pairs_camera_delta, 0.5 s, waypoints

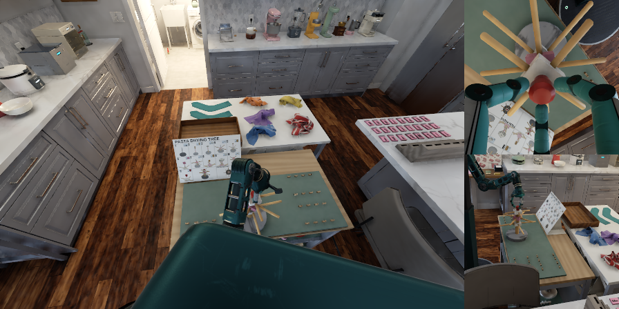R 101 173 760, -1 65 76, -92 30 -26, 37, tips 0 -27 152, 23 14 152, -23 13 152. Base. Head -75 50. Camera 1003, 0 -64 -77

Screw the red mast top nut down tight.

position x=+1 y=+0 z=+0 rotation rx=+0.6 ry=-23.4 rz=-28.0 grip=+2 thumb thumb_x=+0 thumb_y=-1 thumb_z=+0 index index_x=+1 index_y=+0 index_z=+0 middle middle_x=-1 middle_y=+1 middle_z=+0 | base forward=+0 left=+0 turn_left=+0.0
